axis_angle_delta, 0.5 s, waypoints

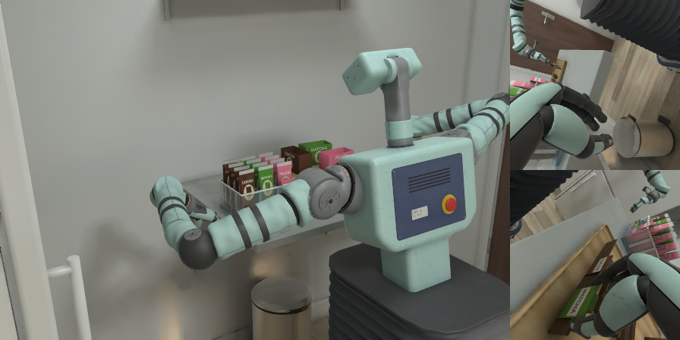R 438 -294 52, 26 1 -97, -5 100 0, 30, tips 13 11 104, 13 69 106, 5 37 62. L 433 375 21, 32 -16 -93, 23 97 -8, 13, tips 12 -27 104, 21 -53 105, 5 -52 105. Base. Camera -855 918 701, 83 -45 -33, -49 -87 -2

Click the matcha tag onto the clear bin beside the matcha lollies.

right position: 0.0 0.0 0.6; gripper: 1.5; thumb: 0.0 0.4 0.0; index: 0.0 -0.3 0.0; middle: 0.0 0.0 -0.4
left position: 0.0 0.0 0.0; gripper: 1.4; thumb: 0.0 0.0 0.0; index: 0.0 0.0 0.0; middle: 0.0 0.0 0.0
base: 0.0 0.0 0.0
